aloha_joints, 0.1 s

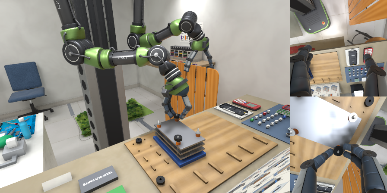R joints -32 1 91 -15 -55 -156, 480 -2 108, 0 0 -100, -98 -21 0, 23, tips 0 -21 146, 12 19 146, -12 19 146. L joints 8 -17 127 -33 -86 -129, 371 320 222, 0 0 -100, 44 90 0, 126, tips 0 75 145, 12 -74 147, -12 -74 147. Torso joints 840. Base. Camera 856 -473 429, -71 60 -37, 66 75 -7
[0.133, -0.297, 2.220, -0.568, -1.497, -2.247, 1.00, 0.000, 0.075, 0.145, 0.012, -0.074, 0.147, -0.012, -0.074, 0.147, -0.552, 0.015, 1.590, -0.264, -0.952, -2.720, 0.18, 0.000, -0.021, 0.146, 0.012, 0.019, 0.146, -0.012, 0.019, 0.146, 0.840, 0.000, 0.000, 0.000]

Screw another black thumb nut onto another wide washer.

[0.133, -0.297, 2.221, -0.568, -1.497, -2.247, 1.00, 0.000, 0.075, 0.145, 0.012, -0.074, 0.147, -0.012, -0.074, 0.147, -0.552, 0.015, 1.589, -0.270, -0.954, -2.710, 0.16, 0.000, -0.021, 0.145, 0.012, 0.015, 0.147, -0.012, 0.015, 0.147, 0.840, 0.000, 0.000, 0.000]
